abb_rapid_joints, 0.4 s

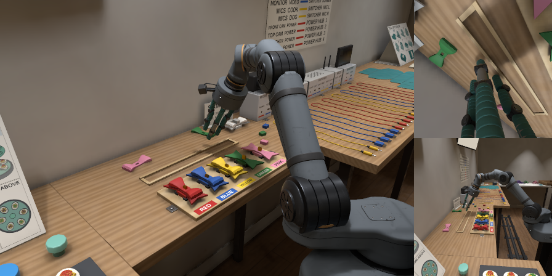R joints -45 77 39 63 0 69 25, 673 -110 929, 43 5 -90, -90 -10 -43, 36. Torso joints 632. Base. Camera -52 613 1383, 65 -63 -43, -69 -72 0
MoveAbsJ [-45.0,77.2,38.9,63.4,-0.4,68.8,25.4], vmax, fine, tool0;
g_MoveTo 36.2;
Set_torso [631.7];
Set_base [0.0,0.0,0.0];

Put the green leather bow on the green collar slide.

MoveAbsJ [-20.2,49.4,51.2,42.4,-4.5,78.2,25.0], vmax, fine, tool0;
Set_base [0.0,0.2,0.0];
